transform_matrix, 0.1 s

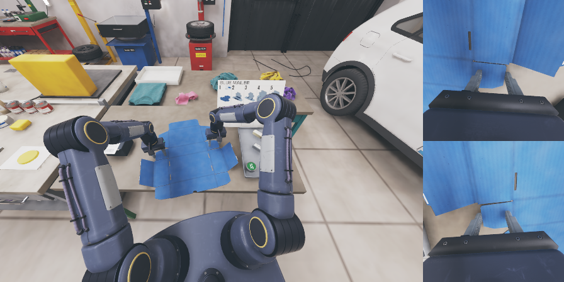R 565 -158 900, 0 6 -100, 0 100 6, 53. L 562 174 894, 0 -4 -100, -1 100 -4, 52. Base. Camera 48 -18 1587, 61 -14 -78, -23 -97 0
right matrix: -1.000 -0.004 0.002 0.565 -0.003 0.998 0.061 -0.158 -0.002 0.061 -0.998 0.900; gripper: 0.053
left matrix: -1.000 -0.012 0.001 0.562 -0.012 0.999 -0.043 0.174 0.000 -0.043 -0.999 0.894; gripper: 0.052
base: 0.000 0.000 0.000

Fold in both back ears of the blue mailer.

right matrix: -1.000 -0.003 -0.001 0.564 -0.003 0.986 0.169 -0.149 0.000 0.169 -0.986 0.919; gripper: 0.050
left matrix: -1.000 -0.011 0.000 0.562 -0.011 0.999 -0.049 0.170 0.000 -0.049 -0.999 0.892; gripper: 0.051
